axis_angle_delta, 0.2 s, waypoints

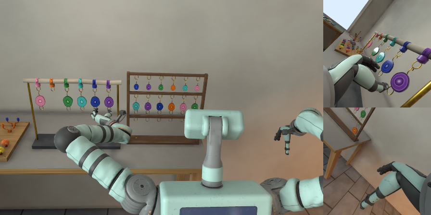R 386 -358 1024, 0 0 -100, 100 0 0, 81, tips 13 -10 103, 18 89 104, 3 90 105. L 672 390 1019, 100 -1 -1, -1 -100 -3, 44, tips 13 -11 105, 18 -67 105, 3 -68 106. Base. Camera -585 250 1707, 88 -9 -47, -8 -100 6

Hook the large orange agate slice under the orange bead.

right position: 0.0 0.0 0.0; rotation: 0.88 -0.43 0.17 0.1
left position: -0.1 -5.0 -1.2; rotation: 0.95 -0.31 -0.07 0.8; gripper: 4.4; thumb: 0.0 0.0 0.0; index: 0.0 0.0 0.0; middle: 0.0 0.0 0.0
